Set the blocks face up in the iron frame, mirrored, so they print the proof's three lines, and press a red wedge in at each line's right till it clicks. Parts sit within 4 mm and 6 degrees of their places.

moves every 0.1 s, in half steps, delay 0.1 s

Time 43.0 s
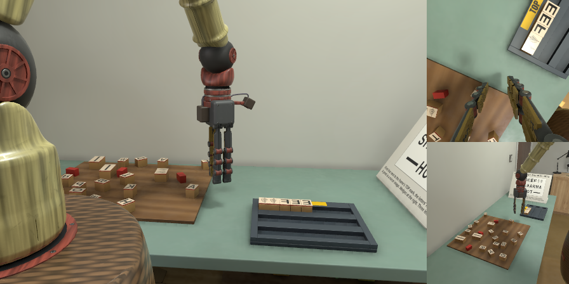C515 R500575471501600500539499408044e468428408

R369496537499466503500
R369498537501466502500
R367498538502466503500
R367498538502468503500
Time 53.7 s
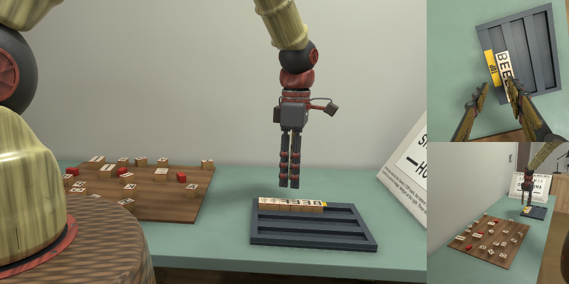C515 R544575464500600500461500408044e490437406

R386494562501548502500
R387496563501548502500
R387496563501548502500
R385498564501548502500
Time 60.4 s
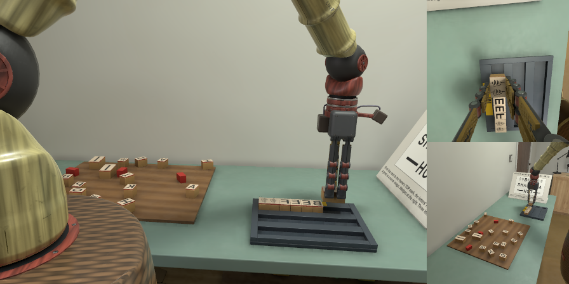C515 R570578452499600500487500401033e505445400

hold
hold
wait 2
R499506498
R499516498500498500500
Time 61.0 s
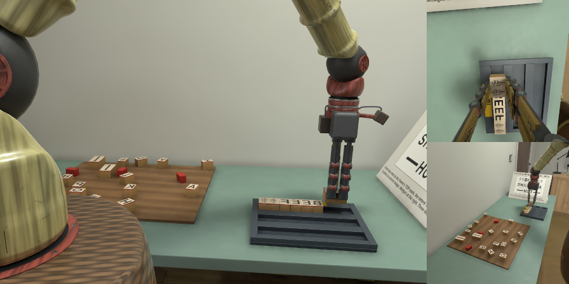C515 R571579452500600500487500401033e505445400

R498522497
R499520498
R498520497
R496516498
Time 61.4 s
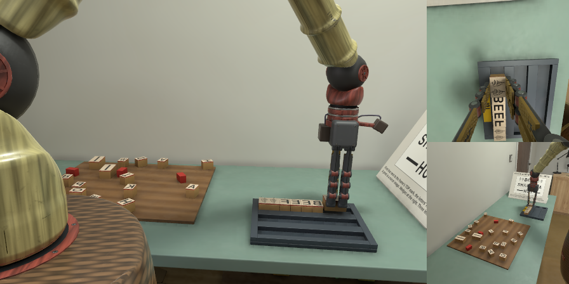C515 R571583452500600500488500401033e506448401

R496512498
R496506498
R496502498
hold
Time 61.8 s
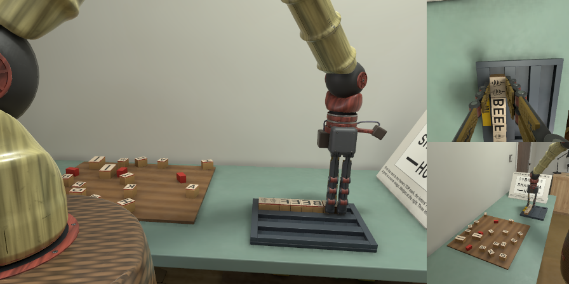C515 R571587452500600500488500401033e507450402

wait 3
R496498498
hold
hold
R497498499500500500511
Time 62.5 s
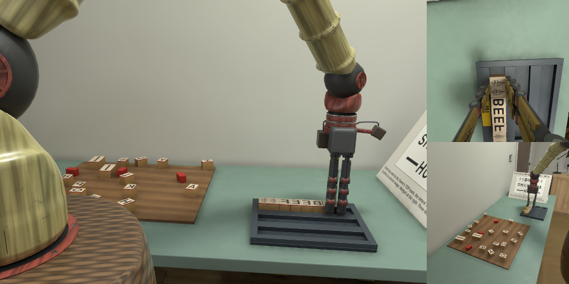C515 R570587452500600500488500401033e507450402

hold
hold
hold
R499498498
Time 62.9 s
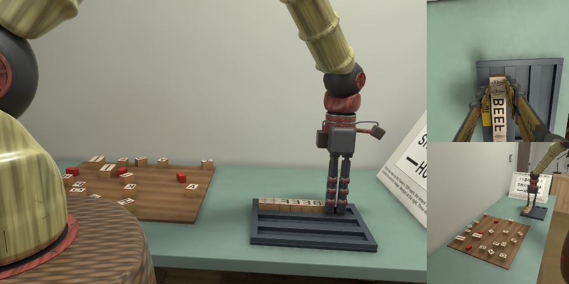C515 R570587452500600500488500401034e507450402

hold
hold
hold
R498490497
R498480497
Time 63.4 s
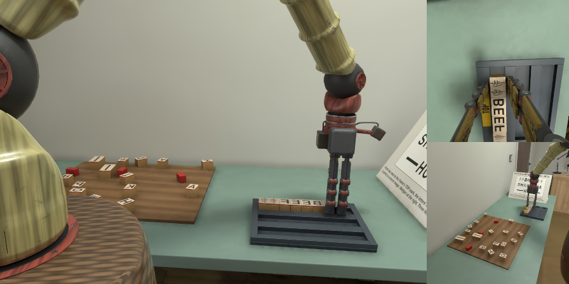C515 R570587452500600500488500401044e507450402

R493464500
R482446501500502500500
R456446507500506500500
R417458513500508500500
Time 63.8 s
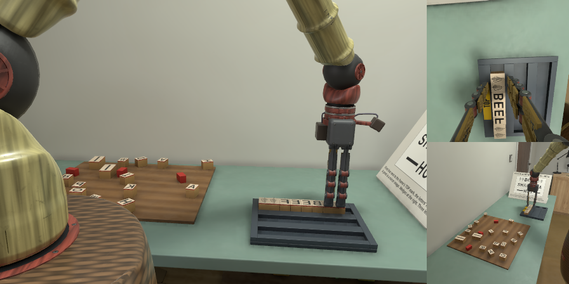C515 R569581452500600500487500401044e504446401

R387476520500510500500
R371488521500512500500
R367496522499514503500
R367498522499514503500
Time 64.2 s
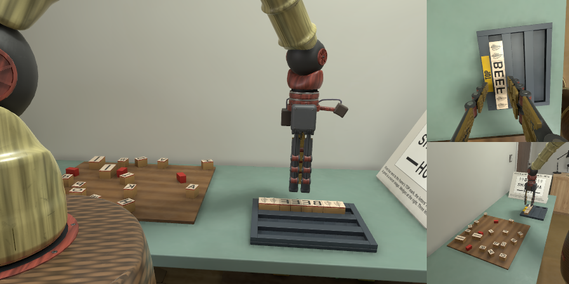C515 R547575456501600500480500402044e491436401

R365496523499512503500
R365496523501512502500
R365496523501514502500
R365496523501514502500
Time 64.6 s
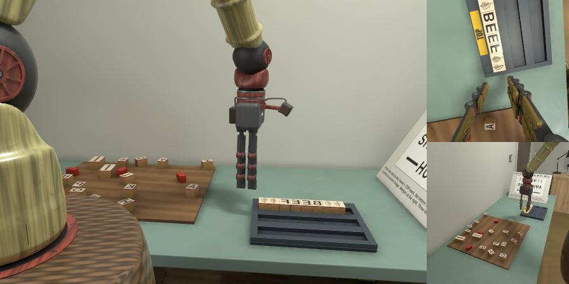C515 R522575461501600500472500404044e477430403

R364496525499512503500
R365498523499512503500
R365498523501514502500
R365496523501514502500
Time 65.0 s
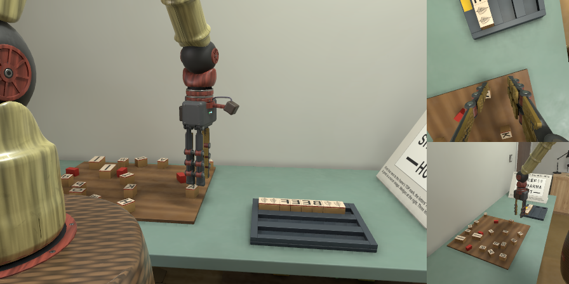C515 R490576467501600500461500408044e462426406

R364496525501514502500
R364498525501512502500
R366498524499512503500
R366498524499514503500
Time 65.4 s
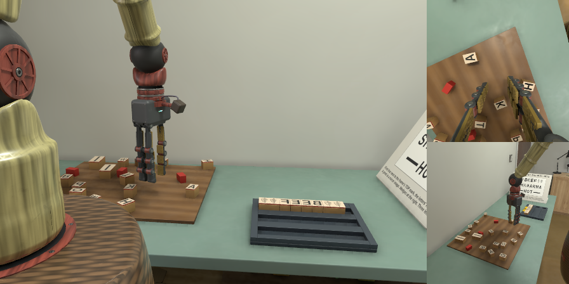C515 R461576473501600500452501412044e448425408

R366498524502514503500
R366498524502512503500
R366498524501512502500
R366500524499512503500
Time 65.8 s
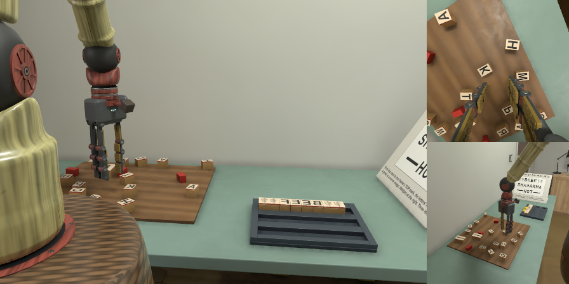C515 R436576478501600500444501417044e434426411

R373504525499512503500
R384508523501512502500
R404510518502510503500
R429508513502508503500
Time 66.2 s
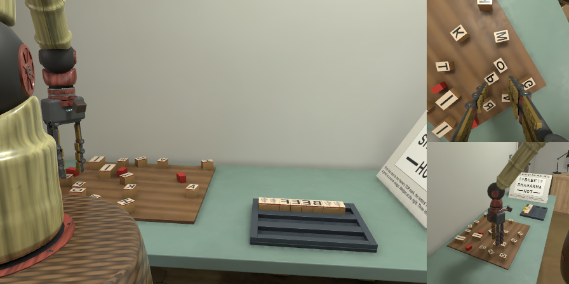C515 R405577484501600500436501423044e420430415

R458504511
R480502505
Re493504520
R500498500
